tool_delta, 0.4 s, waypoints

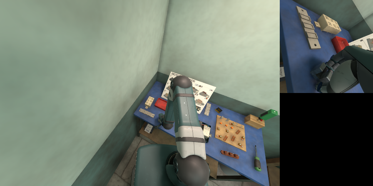R 201 940 414, 12 99 2, -9 -1 100, 24, tips 15 26 124, 21 65 125, 4 64 124. Base. Camera 956, 0 78 63, 100 0 0

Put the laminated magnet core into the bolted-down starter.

R500500498500500500501t500501500i500501500m500503501 B500500500
